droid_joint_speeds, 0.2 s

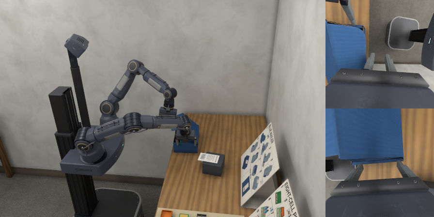R joints -5 66 24 54 -20 64 -68, 615 30 81, -2 40 -92, 100 5 0, 100. L joints -1 34 16 89 -19 70 -64, 473 125 148, -13 -15 -98, -99 -2 14, 30. Torso joints 477. Base. Camera 816 -1514 1127, -19 87 -45, 98 19 -6

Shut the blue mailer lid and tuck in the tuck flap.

[0.00, 0.00, 0.00, 0.00, 0.00, 0.00, 0.00, 0.09, 0.02, 0.20, -0.03, -0.31, 0.04, 0.23, -0.05, 0.73, 0.000, 0.000, 0.000, 0.00]
